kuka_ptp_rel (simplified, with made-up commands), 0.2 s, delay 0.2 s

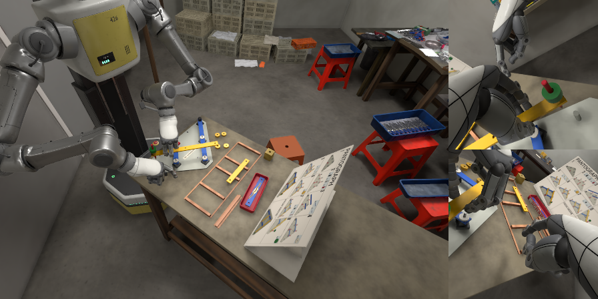R joints 25 58 -35 121 57 -61 8, 572 -252 107, 0 0 -100, 71 70 0, 0, tips 27 86 101, 31 118 131, 6 44 70, -11 41 63. L joints 41 14 -62 115 20 -85 47, 503 -120 111, -3 -3 -100, -78 63 0, 16, tips 15 -32 134, 25 -64 135, 7 -65 135, -11 -47 61. Torso joints 722. Base. Camera 1032 -496 822, -37 55 -75, 81 58 3

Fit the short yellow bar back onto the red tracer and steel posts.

R: PTP_REL {A1 0.04, A2 -0.05, A3 -0.04, A4 0.01, A5 -0.07, A6 -0.06, A7 0.06}
R: GRIP(0.4)
L: PTP_REL {A1 -0.89, A2 -1.00, A3 -1.36, A4 -2.65, A5 -1.52, A6 2.05, A7 0.21}
L: GRIP(1.7)
